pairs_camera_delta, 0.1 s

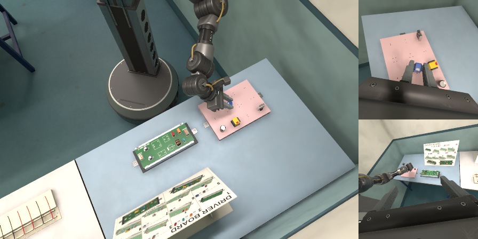R -412 -386 634, 72 62 31, -60 78 -15, 110. L 208 -66 1018, 72 26 64, -3 94 -35, 23. Camera 1037, -7 -36 -93

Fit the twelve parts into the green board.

R: position x=+0 y=+0 z=+0 rotation rx=+0.0 ry=+0.0 rz=+0.1 | L: position x=-17 y=+8 z=-1 rotation rx=+0.7 ry=+3.4 rz=+8.8 grip=-23
